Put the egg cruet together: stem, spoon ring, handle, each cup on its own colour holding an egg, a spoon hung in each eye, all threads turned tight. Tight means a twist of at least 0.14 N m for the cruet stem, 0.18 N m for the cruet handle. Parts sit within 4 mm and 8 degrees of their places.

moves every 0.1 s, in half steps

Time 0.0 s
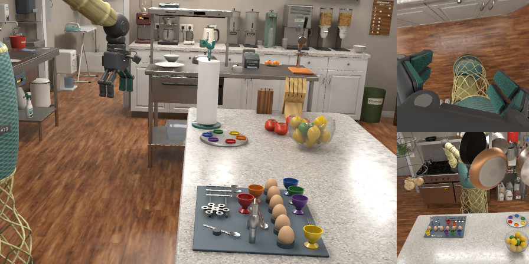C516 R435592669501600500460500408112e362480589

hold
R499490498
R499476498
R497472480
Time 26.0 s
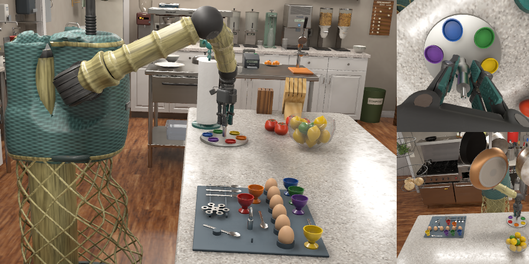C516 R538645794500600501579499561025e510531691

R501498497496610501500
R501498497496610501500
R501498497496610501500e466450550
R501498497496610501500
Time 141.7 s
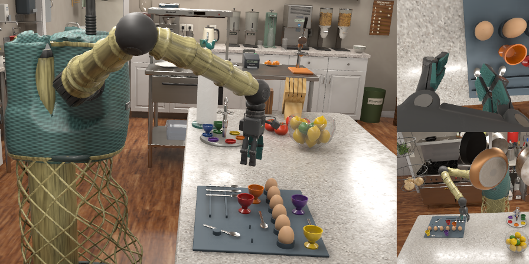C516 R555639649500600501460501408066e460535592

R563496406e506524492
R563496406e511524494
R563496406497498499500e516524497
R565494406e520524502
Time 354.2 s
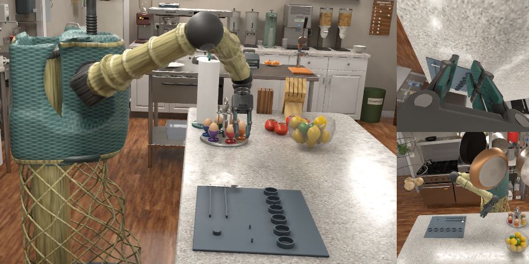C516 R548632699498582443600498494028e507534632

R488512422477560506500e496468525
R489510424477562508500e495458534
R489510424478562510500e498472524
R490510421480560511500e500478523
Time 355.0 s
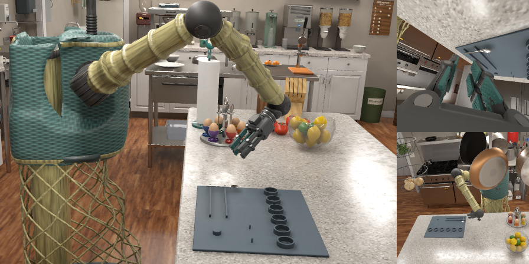C516 R543637665433560455556500417028e506526638

R489512425489560518500e505516490
R491512423492560520500e507524485
R491514425494558521500e507528483
R492512435496552518500
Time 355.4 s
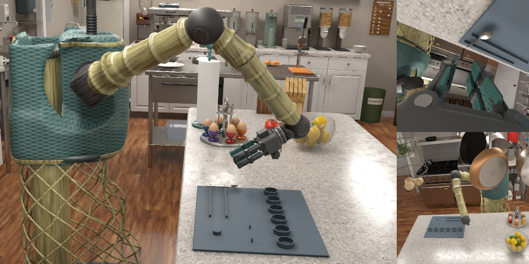C516 R541640648412546487515501401028e507530636

R493514448497544516500
R495522466497528510500
R497530486499512504500
R497520499
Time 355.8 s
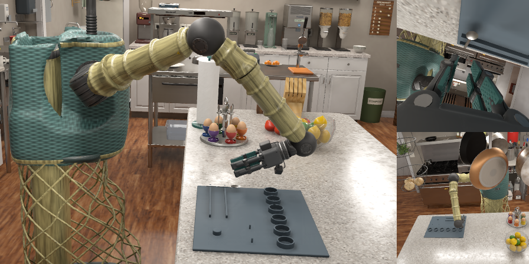C516 R541645642409540503497501400028e508537630

hold
hold
hold
R501526502
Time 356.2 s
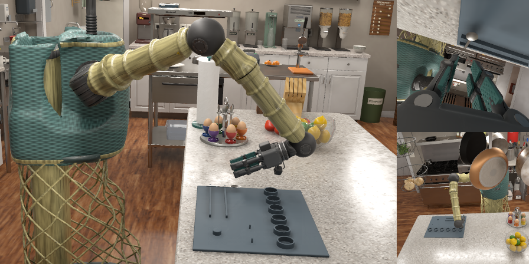C516 R540646642409541503497500400028e508538630

R501550502
R498554501
R498542501499498498500e513526500
R499522503499498498500e506516498
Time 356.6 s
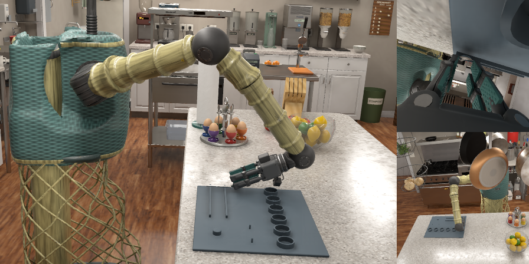C516 R540657642409541502498500400028e512544631

R499506503
hold
R500498500500500500484
hold
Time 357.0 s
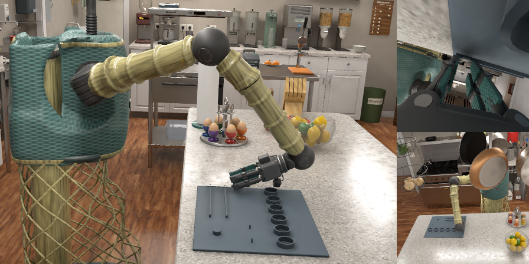C516 R541657642409541502498500400022e512545631

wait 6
R499498503
hold
hold
hold
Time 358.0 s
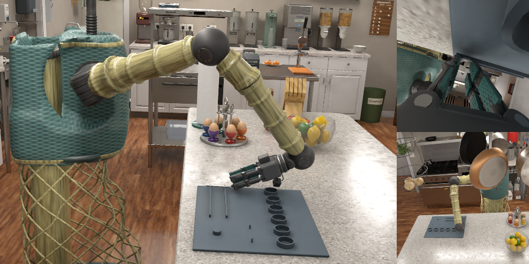C516 R540657642409541502498500400021e512545631

Re496506489
R501500502e490518470
Re483524457
Re481526456
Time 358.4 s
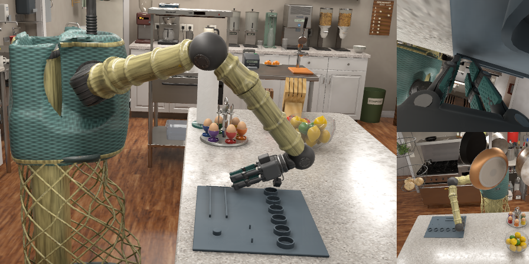C516 R541657642409541502498500400021e510548626

Re481528456
Re481530458
R499496503e479528458
R499480503e476518462
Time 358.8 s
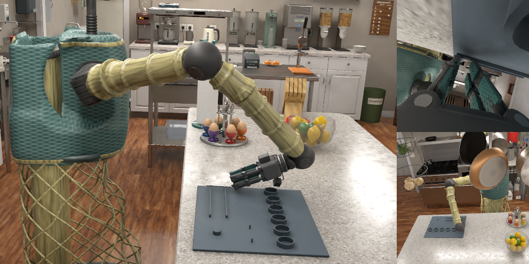C516 R541656642409541502498500400021e506554617

R496460508499502498500e473494471
R493440530499504492500e471464483
R488428559499506485500e463446485
R483438586499510477500e462442488
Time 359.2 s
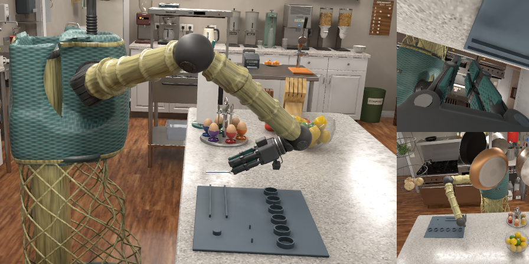C516 R539644651413548504495500400021e499548612

R479456600497514473500e463446491
R479466605498514471500e467448496
R479468606498514471500e468450500
R479466611497516472500e469448502
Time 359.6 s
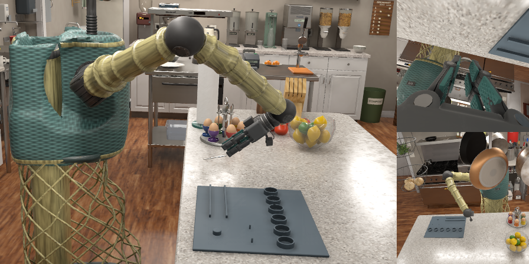C516 R534636673426566511485499401021e492536611

R479464611496516470500e474448509
R480466608494516470500e476444517
R480466608494516470500e479442526
R479466606494514470500e482440534
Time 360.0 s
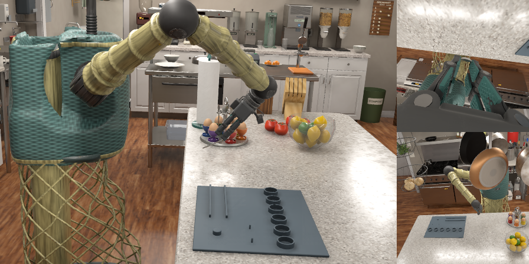C516 R530629696443581514475499403021e488524616

R479466606494514470500e483436544
R480468608492514471500e486430558
R479468606490514472500e485426568
R480466608490514472500e484422582
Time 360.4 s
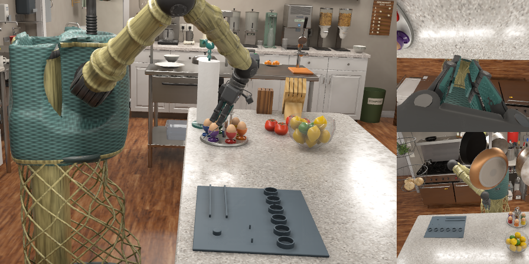C516 R525622719463592512465498406021e485509628

R479466606490514472500e481418593
R480466608490514472500e476416608
R482466608488514472500e469416620
R481466606488514472500e461420632
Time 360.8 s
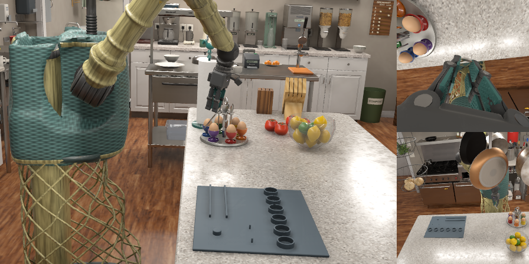C516 R521614742484599506456499410021e480491651

R479466606486514473500e451422641
R479466606487514475500
R481466606487514475500
R486466606485514474500e427450658
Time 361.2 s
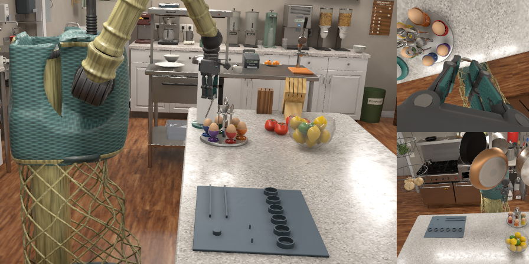C516 R517607765504600497446499416021e467476683

R492466606483514474500
R507466606483512476500
R519468605484512478500e460500630
R532470601484512478500e507520595
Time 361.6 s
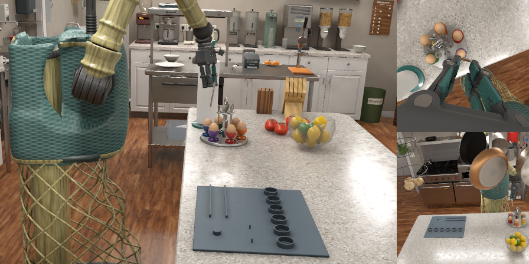C516 R518600788520596482438498422021e454471716

R543476595485510480500e539534571
R542502579488508483500e558542558
R532528561491506486500e564544550
R518542534495504491500e560538526
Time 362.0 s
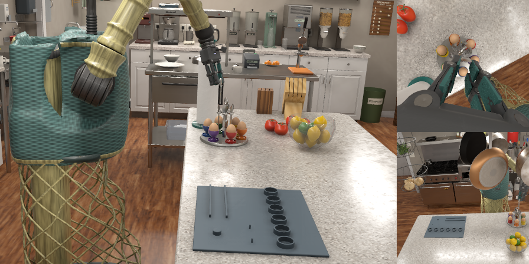C516 R526601804529592472433499426021e465480730

R508542510e552530503
R501526497e534518495
R499508496e513506495
hold
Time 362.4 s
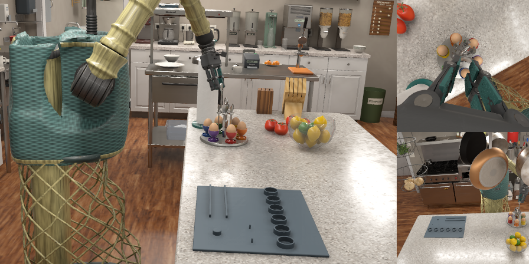C516 R527606804529591472433499426021e472484730

hold
R501502502497498503500
R501502502495498504500
R499504503
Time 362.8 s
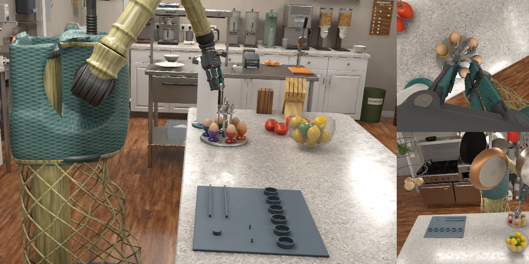C516 R527606804528591470433497426021e473485731

hold
R498506501
R499508498
R500512500
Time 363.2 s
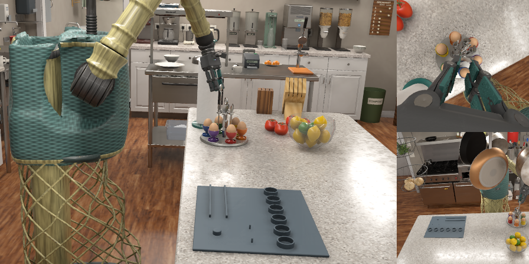C516 R526608804528591470433496426021e473485731

R500512500
R500508500
hold
hold
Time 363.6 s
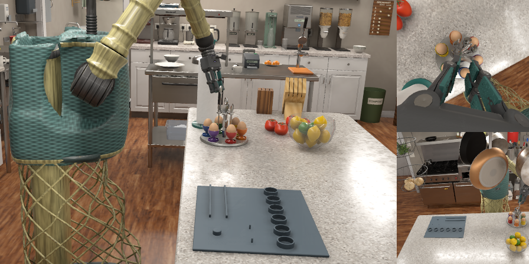C516 R526609805528591470433496426021e474485732

hold
hold
R498524501
R498548501e517518519
R500572500e525528530
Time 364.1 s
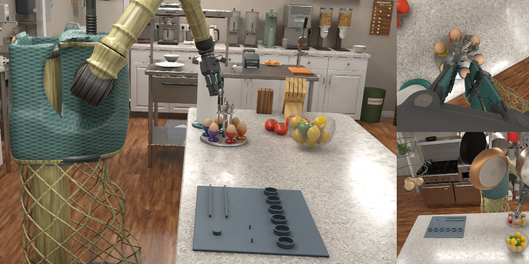C516 R526614804528591470433496426021e475487735

R501580502e538536523
R498568501e549540508
R499540498e536526500
R499516498e515510499
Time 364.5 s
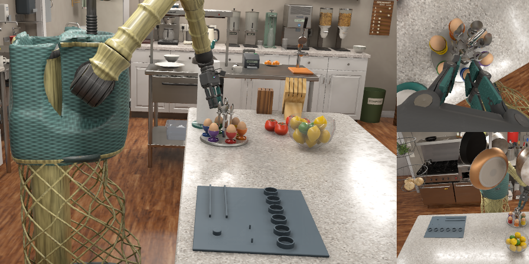C516 R527628804528591470433496426021e483494738

R498504501e503504501
Re500502500
hold
hold
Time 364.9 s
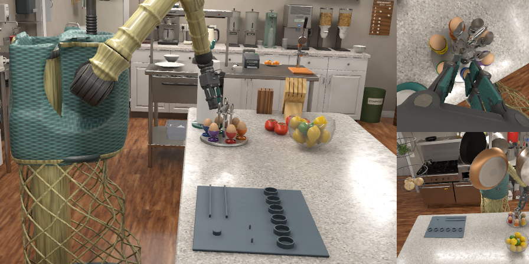C516 R526629805528591470433496426021e484495738

hold
R499502498
hold
hold
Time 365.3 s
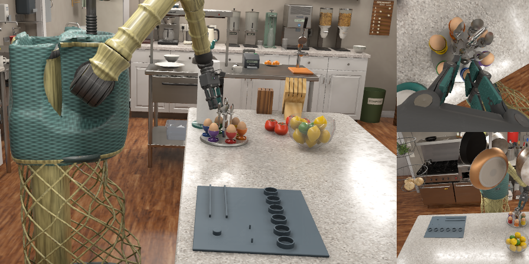C516 R526629804529591470433497426021e484495738

R499502498499500503510
R499502498499500503508
R500502500500500500500
hold
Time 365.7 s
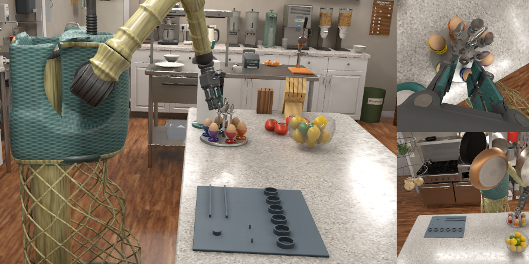C516 R527629804528591470433496426029e484495738

hold
hold
hold
R495482504
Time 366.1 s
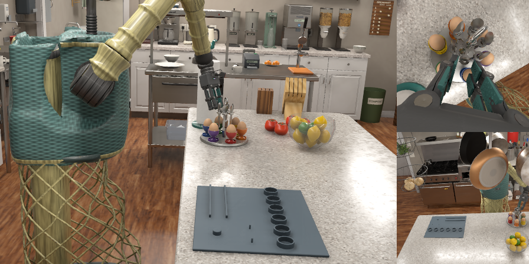C516 R526629804528591470433496426029e484495738

R490460508
R482434508e478472474
R477418501503500501506e474464456
R481422469506500504500e479458427
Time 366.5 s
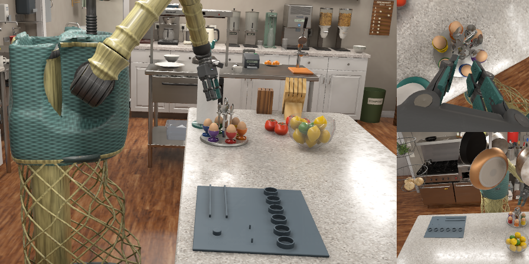C516 R523616806528591471434497425032e479489732

R484438434508500506509e487460399
R490452408509498508500e493466380
R497462398509498508506e496474370
R509470396509500508500e501484368
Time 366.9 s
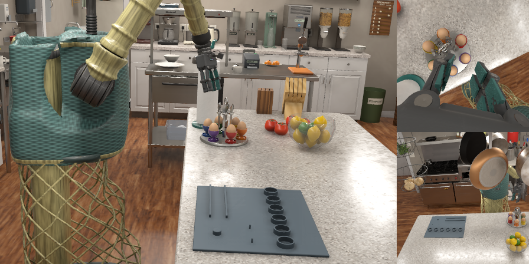C516 R521605788525594478435499424048e477481707

R520476398510500509505e506496369
R533480400510500509500e509506372
R544484400507500508505e512516380
R551486402505500509500e512524388
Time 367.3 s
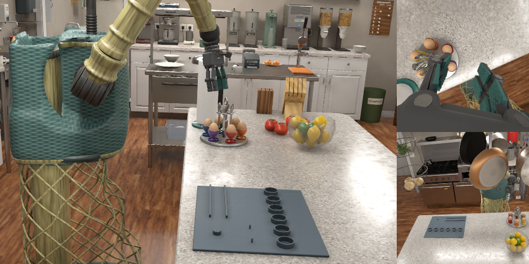C516 R527600766519597485435501424058e478482680

R552488406505500509505e509528391
R554490410507502508500e507532398
R553490408505502509506e505534403
R553488408505500509500e502536406
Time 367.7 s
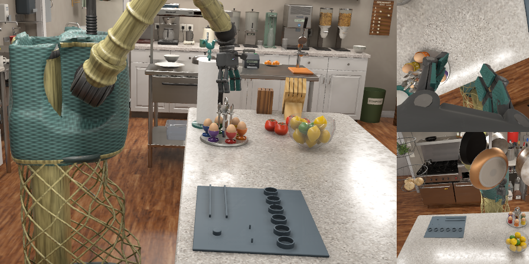C516 R539598745512599490435500424070e480489656

R551488413504500507500e500536413
R539492434504500505500
R524494458
R511496483500500500500
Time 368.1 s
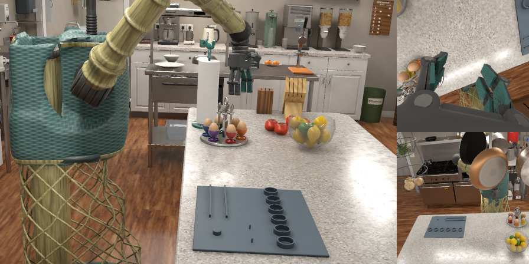C516 R547596730508600493435500424070e480496642

hold
hold
R500500500
hold
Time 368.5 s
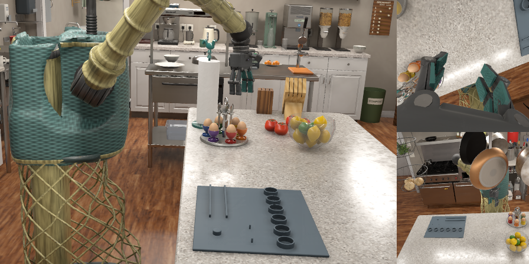C516 R548596730508599493435500424070e480496641

hold
hold
hold
hold
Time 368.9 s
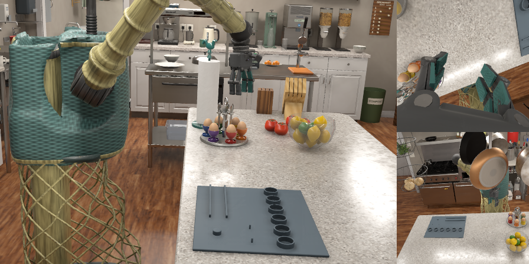C516 R548596730508599493435500424070e480496641

hold
hold
hold
hold
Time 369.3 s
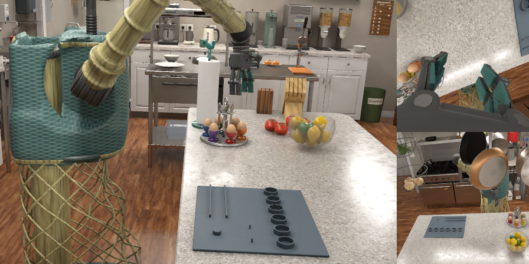C516 R548596730508599493435500424070e480496642

done
